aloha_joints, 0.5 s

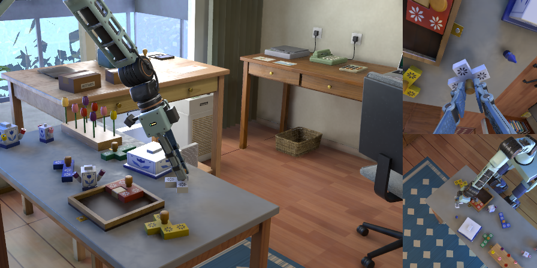R joints -16 40 -10 105 -32 22 76, 599 2 82, 32 -25 -91, 61 79 0, 19. Torso joints 302. Camera 68 -995 602, 48 81 -35, 86 -50 2
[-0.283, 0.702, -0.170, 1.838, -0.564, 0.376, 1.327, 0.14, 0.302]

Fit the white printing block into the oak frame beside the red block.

[0.026, 0.490, 0.117, 2.135, -0.728, 0.145, 0.804, 0.00, 0.302]
